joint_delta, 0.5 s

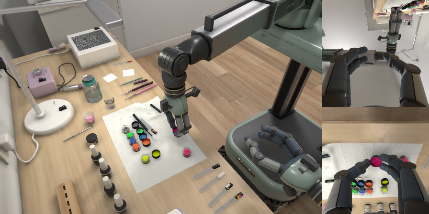R joints -13 90 265 2 -89 -80, 718 -4 38, 0 4 -100, -5 100 4, 18, tips 0 -19 145, 12 17 146, -12 16 146. L joints 27 77 209 84 -113 159, 611 206 145, 6 -100 0, 99 6 13, 34, tips 0 26 145, 12 -25 146, -12 -25 146. Torso joints 535. Camera 969 418 602, -31 -65 -69, -88 48 -6

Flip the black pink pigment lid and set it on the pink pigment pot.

R615499469875461435485t500507497i500492497m500494498 L457493484509543496501t500500500i500500500m500500500
